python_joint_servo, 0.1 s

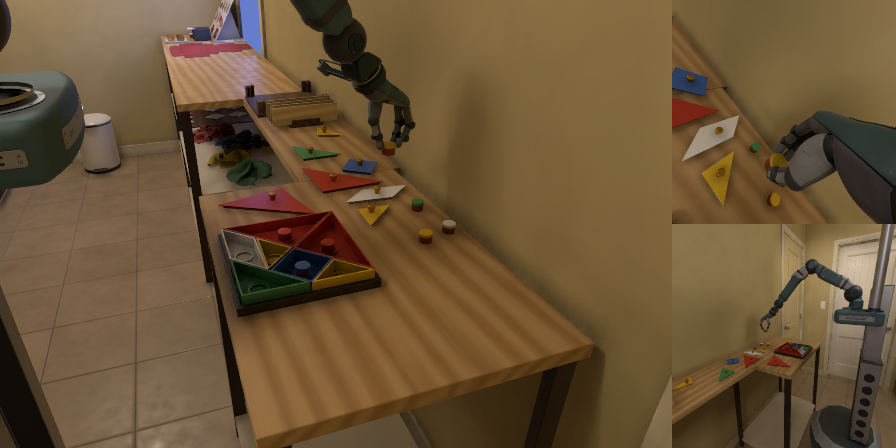R joints -12 51 91 0 0, 691 149 190, 0 0 -100, 98 21 0, 21, tips 16 30 124, 21 66 125, 4 66 125. Torso joints 849. Base. Camera 266 -731 532, 29 83 -48, 94 -34 -1
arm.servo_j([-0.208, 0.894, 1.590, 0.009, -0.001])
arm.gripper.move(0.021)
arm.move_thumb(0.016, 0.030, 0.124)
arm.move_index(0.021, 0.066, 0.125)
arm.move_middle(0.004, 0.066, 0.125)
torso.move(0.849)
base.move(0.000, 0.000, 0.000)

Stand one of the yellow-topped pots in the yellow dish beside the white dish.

arm.servo_j([-0.206, 0.872, 1.665, -0.045, 0.001])
arm.gripper.move(0.006)
arm.move_thumb(0.016, 0.036, 0.122)
arm.move_index(0.021, 0.063, 0.124)
arm.move_middle(0.004, 0.063, 0.124)
